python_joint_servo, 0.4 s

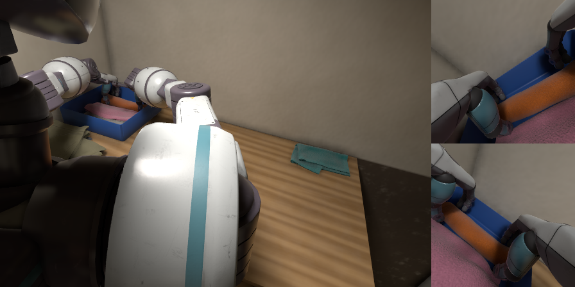R joints 97 -2 -97 38 49 -48 68, 1015 114 49, 16 7 -98, 98 -12 15, 57, tips 21 19 153, 30 96 155, 6 97 154. L joints 94 12 -66 10 81 -36 -26, 1084 299 50, 17 4 -98, -96 23 -16, 57, tips 21 -19 153, 30 -96 154, 6 -96 154. Torso joints 518. Base. Camera -145 -204 683, 81 -5 -58, 1 -100 9
right.servo_j([1.699, -0.031, -1.694, 0.660, 0.852, -0.833, 1.191])
right.gripper.move(0.057)
right.move_thumb(0.021, 0.019, 0.153)
right.move_index(0.030, 0.096, 0.155)
right.move_middle(0.006, 0.097, 0.154)
left.servo_j([1.646, 0.212, -1.151, 0.174, 1.411, -0.629, -0.447])
left.gripper.move(0.057)
left.move_thumb(0.021, -0.019, 0.153)
left.move_index(0.030, -0.096, 0.154)
left.move_middle(0.006, -0.096, 0.154)
torso.move(0.518)
base.move(0.000, 0.000, 0.000)

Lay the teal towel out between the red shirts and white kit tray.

right.servo_j([1.695, -0.031, -1.685, 0.658, 0.873, -0.844, 1.169])
right.move_index(0.030, 0.097, 0.154)
left.servo_j([1.636, 0.229, -1.129, 0.216, 1.340, -0.656, -0.398])
torso.move(0.519)
